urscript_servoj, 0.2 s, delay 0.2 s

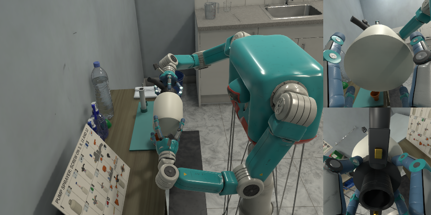R joints 32 51 -28 119 110 -48 128, 401 -91 324, 8 96 -25, 13 -26 -96, 65, tips 0 -39 122, 39 0 122, 0 40 122, -40 0 123. L joints 20 1 8 91 -75 92 -127, 420 89 277, -8 -97 25, -84 20 51, 126, tips 0 73 123, 72 0 123, 0 -71 123, -72 0 123. Torso joints 572. Base. Camera 431 1061 981, 0 -85 -53, -100 5 -8
servoj([0.5610, 0.8838, -0.4823, 2.0700, 1.9177, -0.8316, 2.2395]) # right
rq_move(123) # right
set_thumb([0.000, -0.039, 0.122]) # right
set_index([0.039, 0.000, 0.122]) # right
set_middle([0.000, 0.040, 0.122]) # right
set_ring([-0.040, 0.000, 0.123]) # right
servoj([0.3456, 0.0102, 0.1478, 1.5861, -1.3133, 1.6072, -2.2217]) # left
rq_move(0) # left
set_thumb([0.000, 0.073, 0.123]) # left
set_index([0.072, 0.000, 0.123]) # left
set_middle([0.000, -0.071, 0.123]) # left
set_ring([-0.072, 0.000, 0.123]) # left
set_torso([0.572])
set_base([0.000, 0.000, 0.0000])

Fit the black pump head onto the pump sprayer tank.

servoj([0.7502, 0.8945, -0.6101, 2.0103, 1.7735, -0.9445, 2.2408]) # right
rq_move(152) # right
set_thumb([0.000, -0.004, 0.107]) # right
set_index([-0.009, 0.002, 0.095]) # right
set_middle([-0.002, -0.009, 0.094]) # right
set_ring([0.009, 0.002, 0.095]) # right
servoj([0.3532, 0.1466, 0.2066, 1.5541, -1.2544, 1.6601, -2.0641]) # left
set_index([0.072, 0.000, 0.124]) # left
set_middle([0.000, -0.072, 0.124]) # left
set_ring([-0.073, 0.000, 0.123]) # left
set_base([0.000, 0.000, -0.0003])
